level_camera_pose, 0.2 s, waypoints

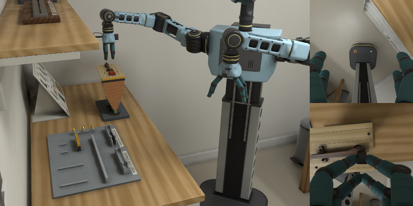R -252 532 1791, -1 100 -2, -23 2 97, 9, tips 19 -12 131, 19 14 130, -19 5 130, -19 -4 130. L 276 512 1200, 0 100 0, -91 0 41, 112, tips 19 66 131, 19 -66 131, -19 -66 131, -19 66 131. Base. Camera 822, 0 41 91, 100 1 0
R437633698499600498477502597009t500500500i500500500m500500500r500500500 L569628550500600500409500541112t500500500i500500500m500500500r500500500 B500500500

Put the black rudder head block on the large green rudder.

R437634698499600497472502596000t500518492i500468480m500472481r500528481 B501500500
